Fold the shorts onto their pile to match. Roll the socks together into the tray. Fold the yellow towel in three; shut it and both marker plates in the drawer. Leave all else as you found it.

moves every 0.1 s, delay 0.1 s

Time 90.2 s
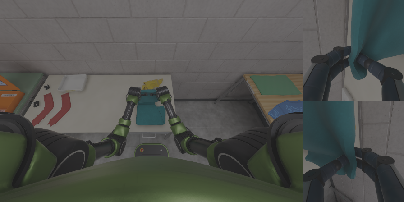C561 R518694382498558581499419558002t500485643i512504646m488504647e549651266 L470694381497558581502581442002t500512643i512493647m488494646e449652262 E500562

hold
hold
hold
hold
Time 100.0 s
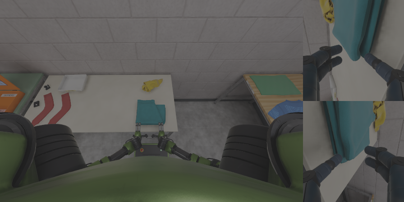C561 R521732309498548588500412548040t500471646i512528647m488528646e585647229 L470732309498548588501588452040t500529645i512472646m488472646e415645222 E500562

R508484493 L492484493497500500500
R505488496498500500500 L495489496
R503494498
L500498500
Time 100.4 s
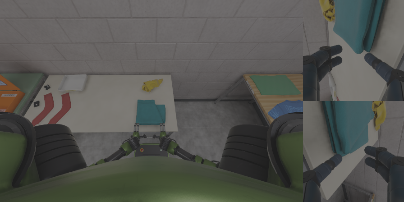C561 R523728308498550586499414550040t500471646i512528647m488528646e588645226 L468728307498550587501587450040t500529645i512472646m488472646e412643219 E500562

hold
hold
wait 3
R499500500
hold
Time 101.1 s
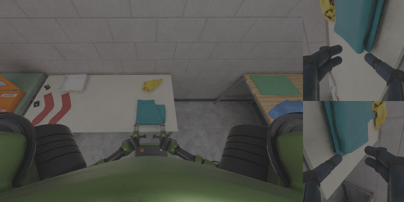C561 R524728308498550586499414550040t500471646i512528647m488528646e588645226 L468728307498550587501587450040t500529645i512472646m488472646e412643218 E500562

R500500501
hold
R500500500
hold
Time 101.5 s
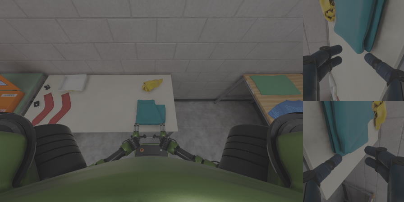C561 R523728308498550586499414550040t500471646i512528647m488528646e588645226 L468728307498550587501587450040t500529645i512472646m488472646e412643218 E500562

B500501500
B500504500
B499508499
B498511498
